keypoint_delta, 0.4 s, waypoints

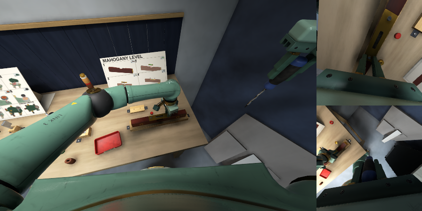R 353 196 248, 2 100 0, 97 -2 -24, 29. L 59 544 331, 1 100 0, -40 0 92, 17. Base. Head -4 54. Camera 628, 0 81 58, 100 0 0

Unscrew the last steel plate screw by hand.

R500500500528499493471500507 L500500500513501486488501514 E500500
